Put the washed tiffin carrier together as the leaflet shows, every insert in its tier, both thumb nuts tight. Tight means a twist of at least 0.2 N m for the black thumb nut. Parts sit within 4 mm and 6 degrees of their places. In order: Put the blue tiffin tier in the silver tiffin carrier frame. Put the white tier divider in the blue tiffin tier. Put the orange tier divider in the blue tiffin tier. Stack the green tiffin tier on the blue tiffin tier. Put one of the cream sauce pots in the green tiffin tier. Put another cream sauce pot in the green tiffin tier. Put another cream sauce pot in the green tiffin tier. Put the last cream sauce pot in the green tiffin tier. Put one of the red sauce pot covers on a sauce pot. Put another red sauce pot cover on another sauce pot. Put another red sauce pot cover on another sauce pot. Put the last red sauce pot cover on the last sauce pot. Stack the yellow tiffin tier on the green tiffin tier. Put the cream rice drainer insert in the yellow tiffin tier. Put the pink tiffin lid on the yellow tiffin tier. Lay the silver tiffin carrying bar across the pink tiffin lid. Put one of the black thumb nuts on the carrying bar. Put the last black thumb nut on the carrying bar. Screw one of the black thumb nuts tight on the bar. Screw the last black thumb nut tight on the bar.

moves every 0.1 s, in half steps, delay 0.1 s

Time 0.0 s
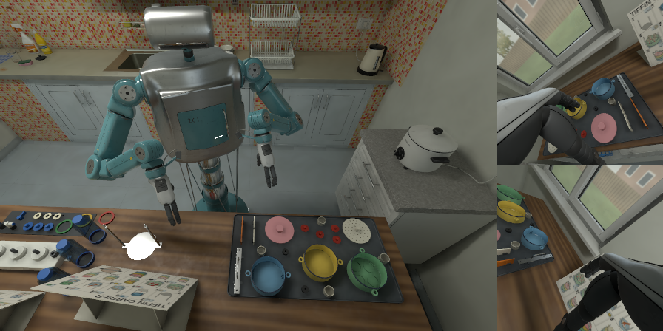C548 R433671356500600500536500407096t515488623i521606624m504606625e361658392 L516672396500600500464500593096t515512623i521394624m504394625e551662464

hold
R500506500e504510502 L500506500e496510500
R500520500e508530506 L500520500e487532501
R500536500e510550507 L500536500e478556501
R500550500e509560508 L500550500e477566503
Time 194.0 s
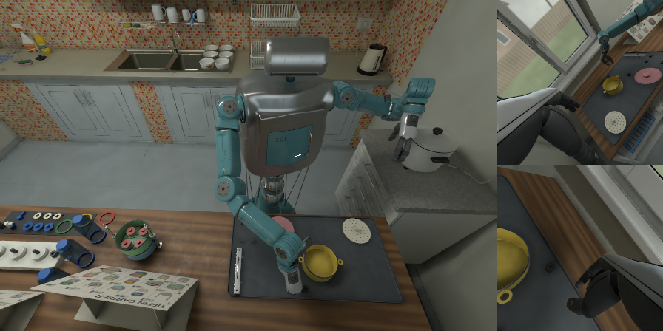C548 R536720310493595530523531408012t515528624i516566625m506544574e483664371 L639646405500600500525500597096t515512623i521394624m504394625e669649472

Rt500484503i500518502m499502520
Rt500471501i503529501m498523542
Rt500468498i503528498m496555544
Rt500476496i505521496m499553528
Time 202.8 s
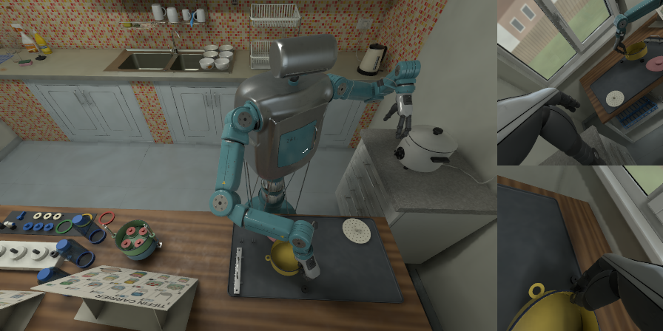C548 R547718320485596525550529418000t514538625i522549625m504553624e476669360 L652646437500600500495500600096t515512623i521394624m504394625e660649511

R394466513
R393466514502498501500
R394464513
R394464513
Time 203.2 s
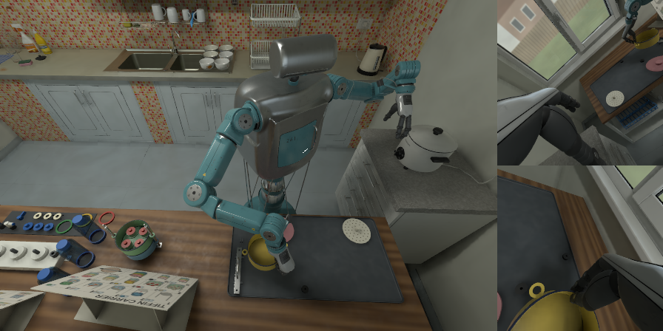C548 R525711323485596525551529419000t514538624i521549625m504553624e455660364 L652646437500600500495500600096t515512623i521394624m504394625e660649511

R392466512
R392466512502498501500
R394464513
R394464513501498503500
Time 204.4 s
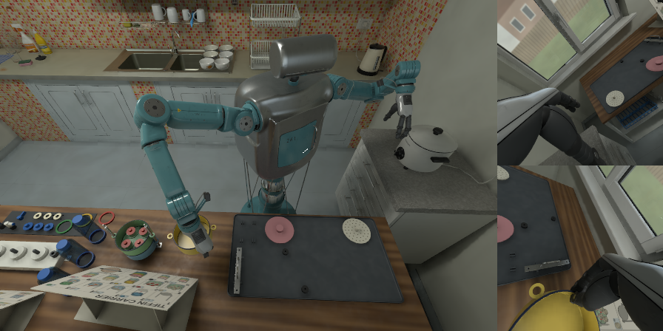C548 R455689331484596524553529420000t514538624i521549625m504553624e427594394 L652646437500600500495500600096t515512623i521394624m504394625e660649510

R393464514502498501500
R394464513502498501500
R394466513
R394466513501498503500
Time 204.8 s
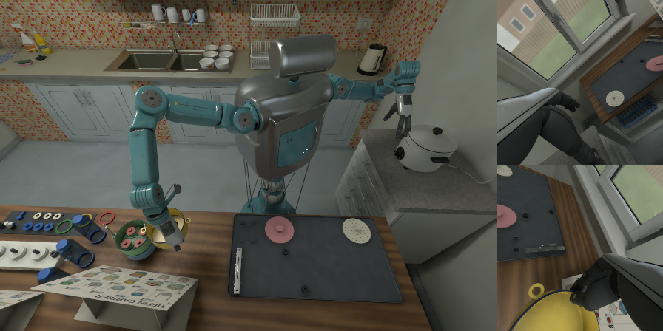C548 R433681334484596525554529421000t514538624i522549625m504553624e424596404 L652646437500600500495500600096t515512623i521394624m504394625e660649510

R394466513
R394464513502498501500
R394464513502498501500
R396472513t505521492
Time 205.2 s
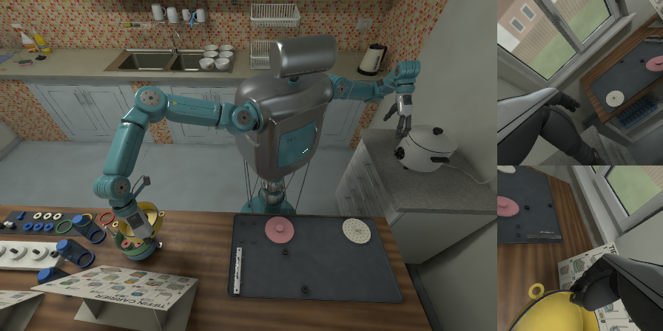C548 R413675336484596524554529421000t514538624i522549625m504553624e422599407 L652646437500600500495500600096t515512623i521394624m504394625e660649510

R400494513501498503500
R413518510
R445540506
R475546502
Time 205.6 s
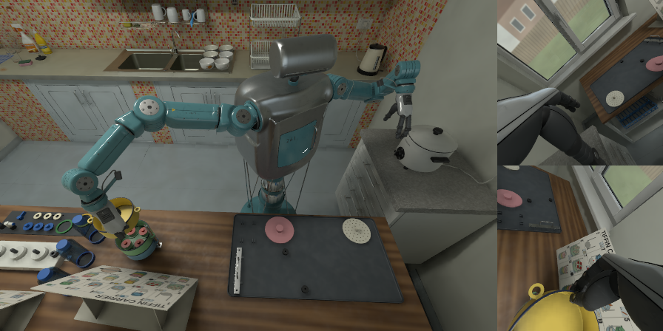C548 R391675339484596524556529422000t514538624i522549625m504553624e420608402 L652646437500600500495500600096t515512623i521394624m504394625e660649510

R493530501
R498510499
hold
hold
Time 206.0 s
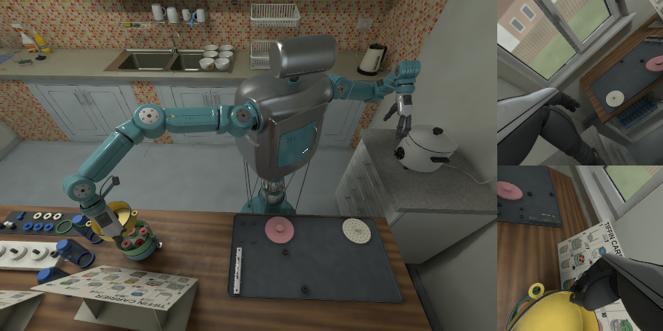C548 R389680339483595524556530422000t515538624i522549625m504553624e420610401 L652646437500600500495500600096t515512623i521394624m504394625e660649510

R501500498499508502500
R501500498498518504500e501482507
R499502497498526505500t506521492i498492496m500497499
R499506497497530507500
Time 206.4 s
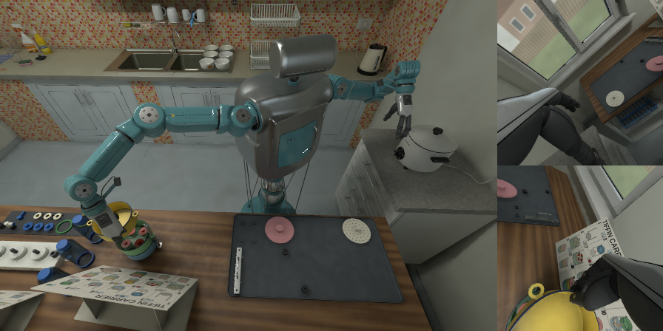C548 R389680339483595525551530419000t515538624i522549625m504553624e420609401 L652646437500600500495500600096t515512623i521394624m504394625e660649510

R501522498498524505500
R500538500500514504500
R501552498
R499558497
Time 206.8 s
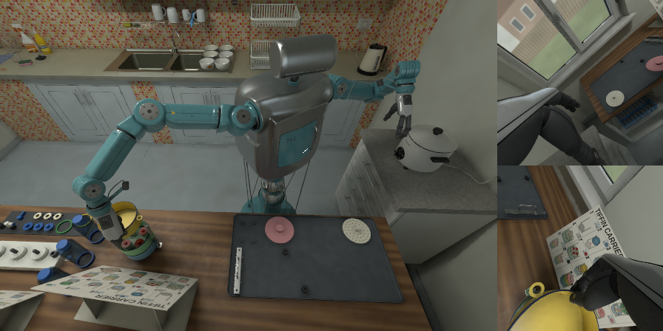C548 R389685339484595526535530411000t515538624i521549625m504553625e420607403 L652646437500600500495500600096t515512623i521394624m504394625e660649510

R498554499500500500500
R500546500
R500526500
hold
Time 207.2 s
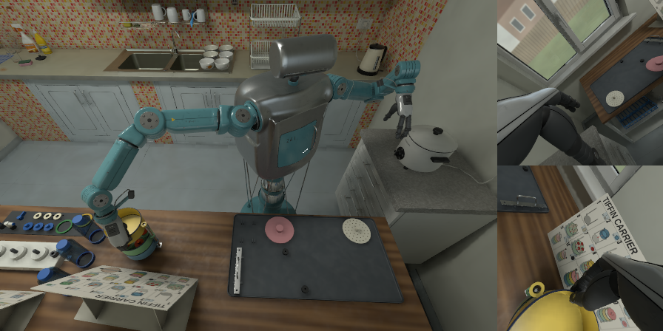C548 R389696338484595527535530411000t515538624i521549625m504553625e420613400 L652646437500600500495500600096t515512623i521394624m504394625e660649510

hold
hold
R502504501501498498500
R502510501502494496500
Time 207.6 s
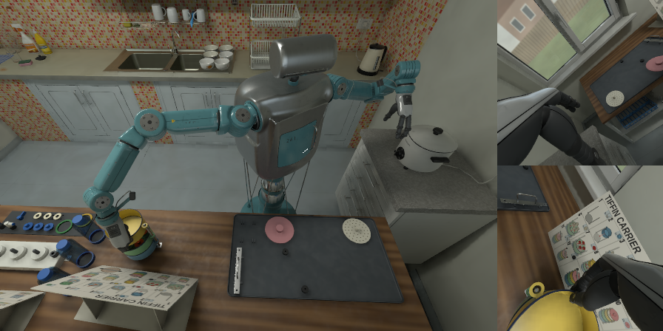C548 R389697338484595526535530411000t515538624i521549625m504553625e420613400 L652646437500600500495500600096t515512623i521394624m504394625e660649510

R503514499
R500514500
R500508500
hold
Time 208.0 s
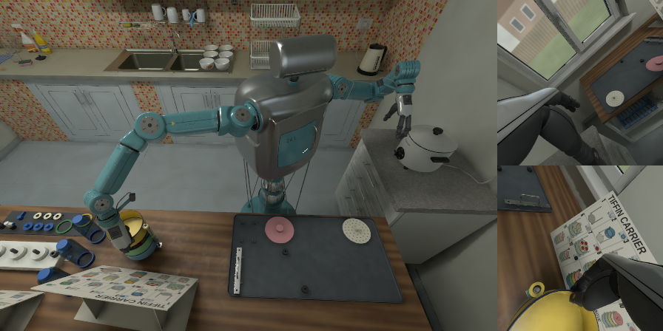C548 R390700338485595526538530412000t515538624i521549625m504553625e420616399 L652646437500600500495500600096t515512623i521394624m504394625e660649510

hold
R499518502
R499536502502500501500
R500534500t506522491i499493496
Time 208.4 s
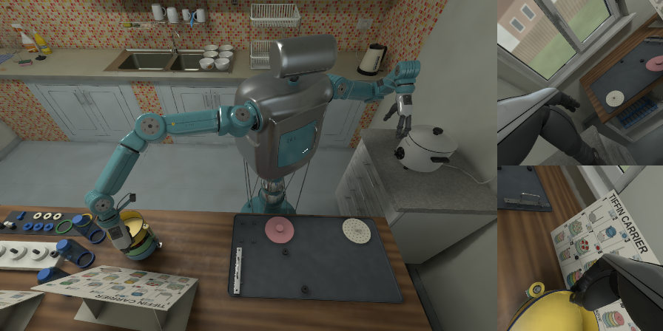C548 R389702339485595526538530412000t515538624i521549625m504553625e420616398 L652646437500600500495500600096t515512623i521394624m504394625e660649510

R500522500
R499510502
hold
hold
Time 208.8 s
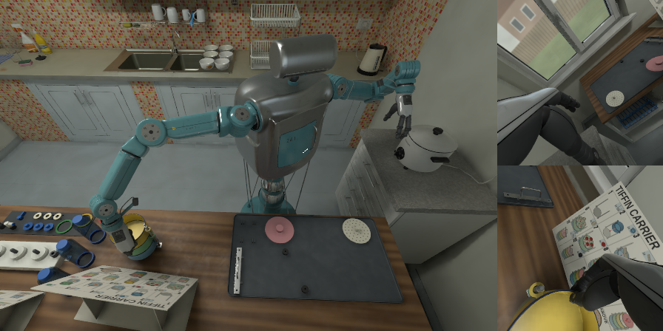C548 R389707339485595527538530412000t515538624i521549625m504553625e420619396 L652646437500600500495500600096t515512623i521394624m504394625e660649510

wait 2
R500502500t505517494i499495498m501498500
Rt502506499i500498500m500499500
Rt500499500i500501500m500501500
Rt500499500i500501501
Rt500499500i500502501m500503500
Rt501499500i500503501m500503500
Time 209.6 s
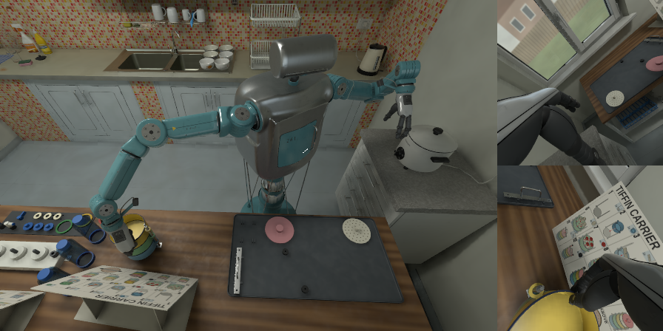C548 R389707339485595527538531413003t514535625i521550626m504554625e420619396 L652646437500600500495500600096t515512623i521394624m504394625e660649510

Rt501495499i500507500m500506500
Rt501492499i500514498m500509500
Rt500495500i500514500
Rt500498500i500508500
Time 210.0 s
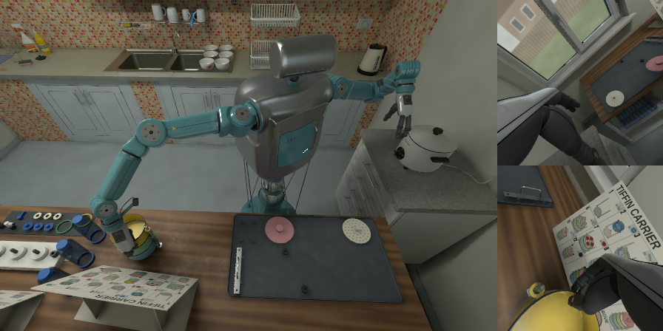C548 R389707339485595527538531413013t515531624i521557625m504560625e420619396 L652646437500600500495500600096t515512623i521394624m504394625e660649510

R500496500
R500476500
R508456501
R539454500499496497500
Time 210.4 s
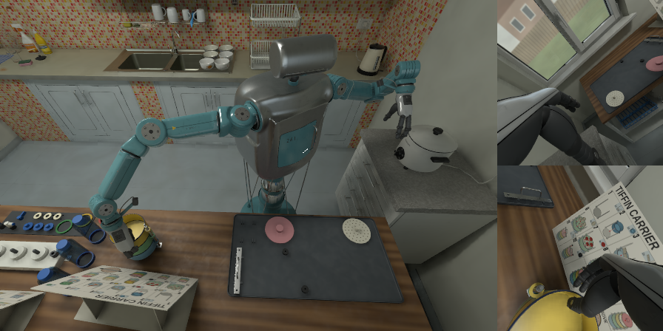C548 R389705339485595527538531413021t515529624i521565626m504565625e420618397 L652646437500600500495500600096t515512623i521394624m504394625e660649510

R572468499497492497500
R597490497498490495500
R608506497498490495500
R612514499498490495500
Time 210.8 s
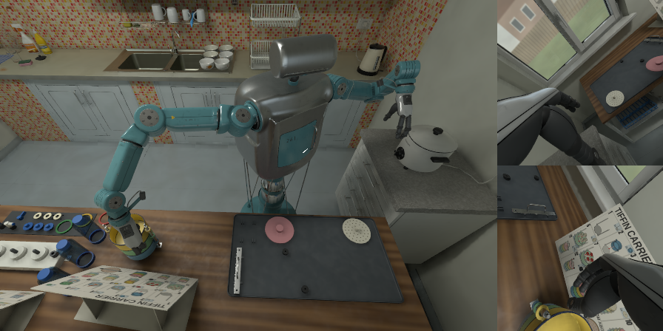C548 R405699338486596525543529415021t515529624i521565625m504565625e420609403 L652646437500600500495500600096t515512623i521394624m504394625e660649510

R612516499498488495500
R612516499499488493500
R613516497499488493500
R613516497498490495500
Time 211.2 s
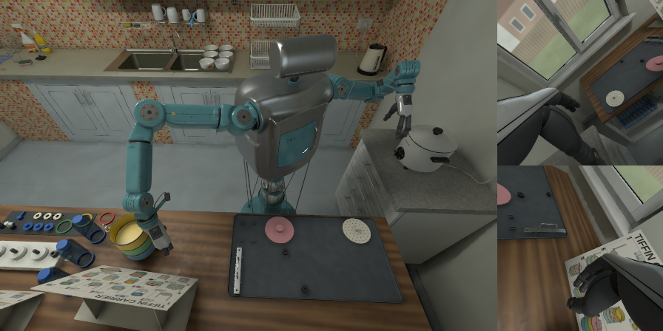C548 R429702338487597523551526418021t515529624i521565625m504565625e421605401 L652646437500600500495500600096t515512623i521394624m504394625e660649510

R612516499498490495500
R614516500498488495500
R613516501498488495500
R612514503496490494500
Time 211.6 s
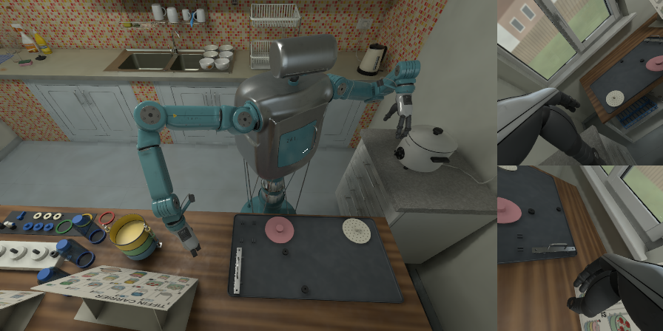C548 R449705338488597521557524422021t515529624i521565625m504565625e424604395 L652646437500600500495500600096t515512623i521394624m504394625e660649510

R612514503496490494500e511522461
R613516506498490495500
R611516507498490495500
R609516511497488497500
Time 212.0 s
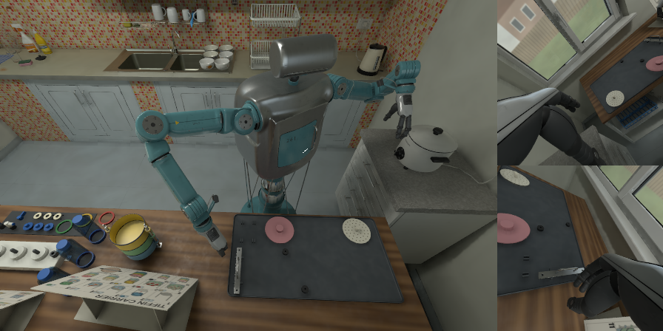C548 R473708338490598518564520426021t515529624i521565625m504565625e426608386 L652646437500600500495500600096t515512623i521394624m504394625e660649510

R611514511495488496500
R611514511495490496500
R610514513498490495500
R611516516498488495500
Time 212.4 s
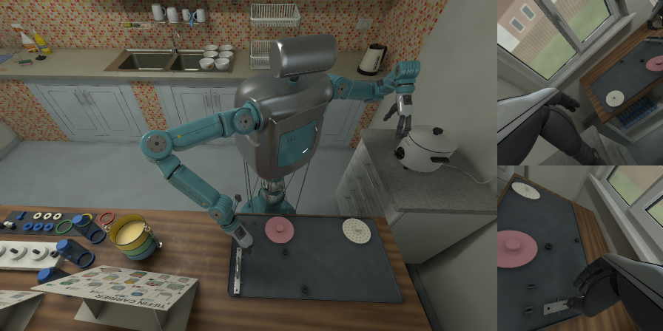C548 R496712341491599515571517431021t515529624i521565625m504565625e429621378 L652646437500600500495500600096t515512623i521394624m504394625e660649510

R610516518497488497500
R609516519497488497500
R609514519495488496500
R609514519495490496500
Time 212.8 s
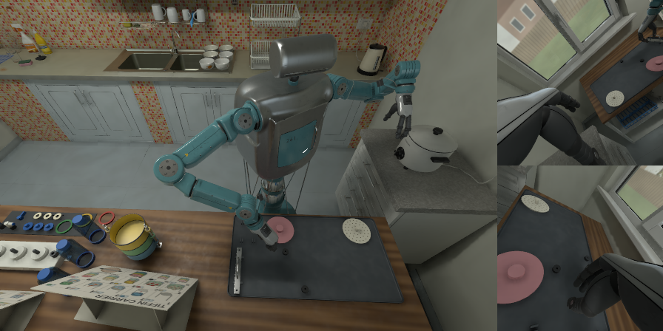C548 R520715344493599513577514437021t515529624i521565625m504565625e437639369 L652646437500600500495500600096t515512623i521394624m504394625e660649510

R609516521497490497500
R610516522497488497500e583568469
R610516524497488497500
R610514524495488496500
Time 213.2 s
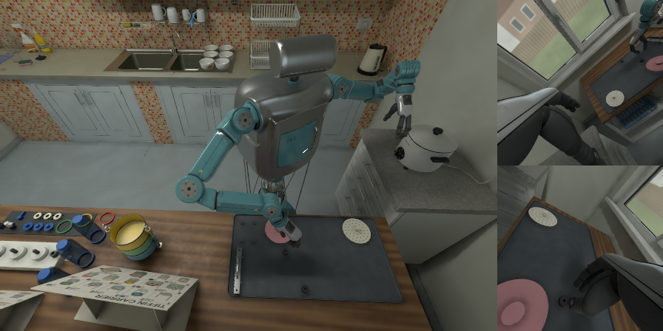C548 R543718349494599510582510443021t515529624i521565625m504565625e453656362 L652646437500600500495500600096t515512623i521394624m504394625e660649510

R608514523495488496500
R607516525497488497500
R609516526497490497500
R609516526497490497500
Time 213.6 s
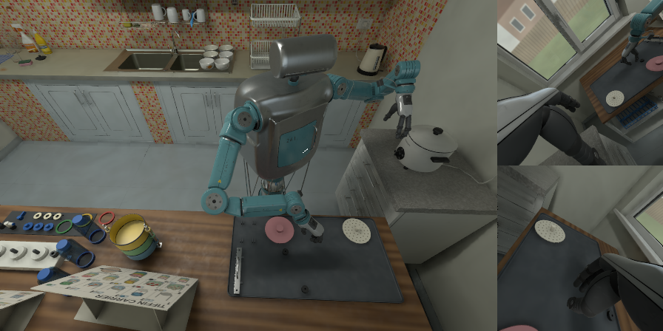C548 R566721354496600507586507450021t515529624i521565625m504565625e473667360 L652646437500600500495500600096t515512623i521394624m504394625e660649510

R608514528495488496500e601522505
R608514528495488496500e601514509
R608514528495488496500e602510516
R607516529497488497500e601508523
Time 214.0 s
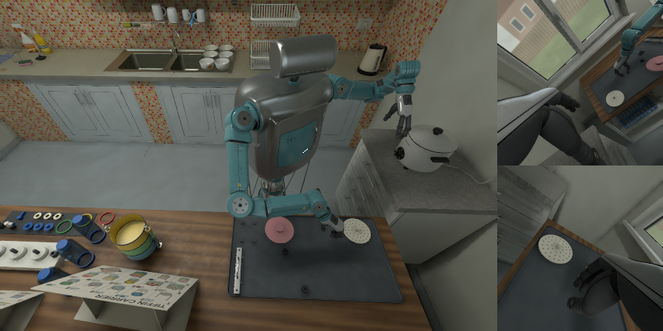C548 R588725359497600505590504457021t515529624i521565625m504565625e495672361 L652646437500600500495500600096t515512623i521394624m504394625e660649510

R607516529497488497500e602504527
R607516529495490498500e601498533
R604514528495490498500
R585510524497490497500
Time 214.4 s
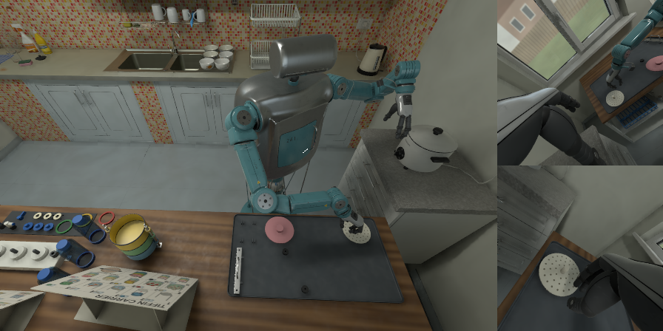C548 R611728365498600502594502465021t515529624i521565625m504565625e517673366 L652646437500600500495500600096t515512623i521394624m504394625e660649510

R562508518
R534504508499496497500
hold
hold
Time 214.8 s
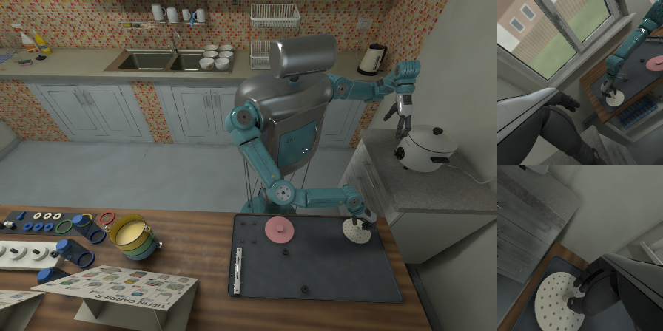C548 R625730369499600500595501470021t515529624i521565625m504565625e530671373 L652646437500600500495500600096t515512623i521394624m504394625e660649510

R498502499
hold
R500510500t500497500i500504500m500504501
R499526497500502500500
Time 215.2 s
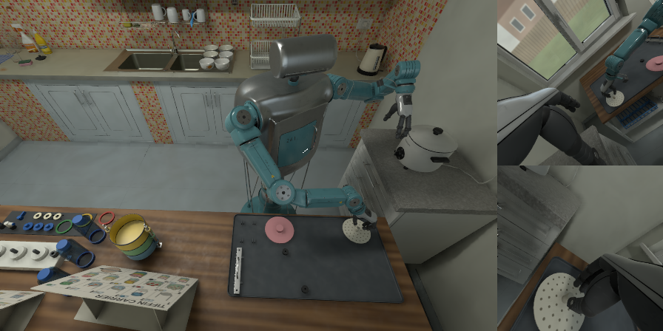C548 R625730369500600500595500470021t515529624i521565625m504565625e530671373 L652646437500600500495500600096t515512623i521394624m504394625e660649510

R501538498t500497500m500503500e507504510
R500538500e509498504
R500524500e506494501
R500510500e503496499
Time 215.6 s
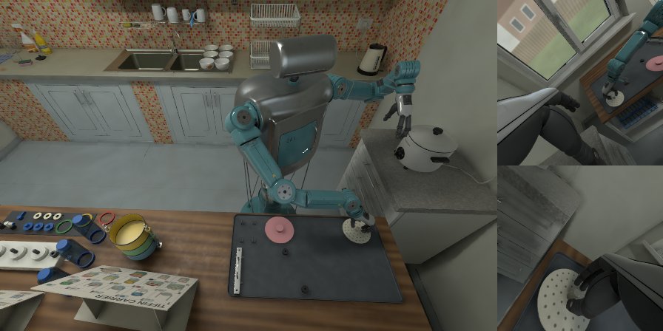C548 R625736369500600500595500469028t515526624i521569626m504568625e531671374 L652646437500600500495500600096t515512623i521394624m504394625e660649510

hold
hold
R500500500
Rt500503500i500497500m500498500
Rt500505500i500494500m500496500
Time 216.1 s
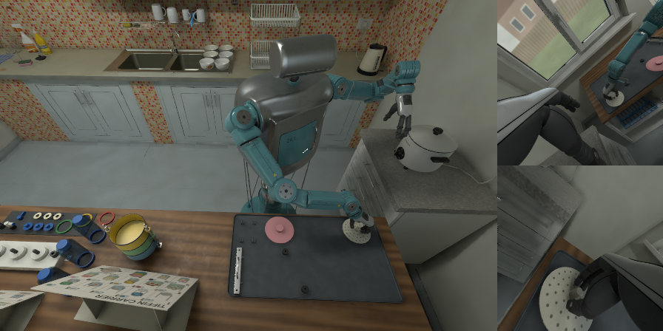C548 R625738369500600500595500469028t515525624i521569626m504568625e532671374 L652646437500600500495500600096t515512623i521394624m504394625e660649510

Rt500505500m500496500
Rt500505500i500494500m500495500
Rt500504500i500494500m500495500
Rt500504500i500494500m500495500
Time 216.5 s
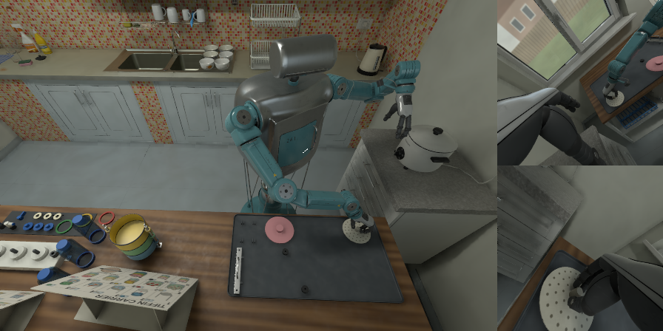C548 R625738369500600500595500469016t515531624i521562626m504563625e531671374 L652646437500600500495500600096t515512623i521394624m504394625e660649510

Rt500504500i500494500m500495500
Rt500499500i500499499m500495500
Rm500495500
Rt501506498i500495498m500500499
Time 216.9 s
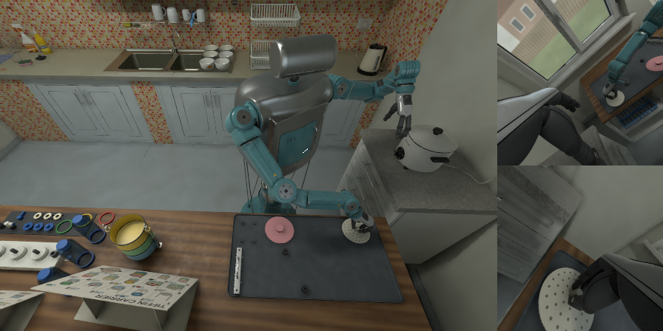C548 R625738369500600500595500469011t515532625i521558626m504557626e531671374 L652646437500600500495500600096t515512623i521394624m504394625e660649510

Rt501514496i500490498m500499499
Rt501516495i499490497m501498498
R500496500t501514496
R498476499t502513496m501496498
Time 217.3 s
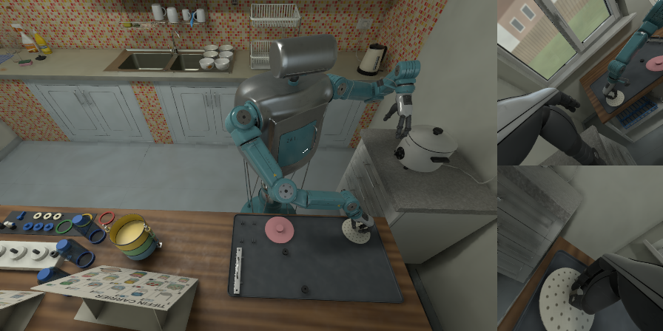C548 R625738369500600500595500469007t514534624i521555625m504558625e531671374 L652646437500600500495500600096t515512623i521394624m504394625e660649510

R493452497
R466442487500504500500i500491497
R436446476500506500500t503514496m500495498
R413456469500508500500i499490497
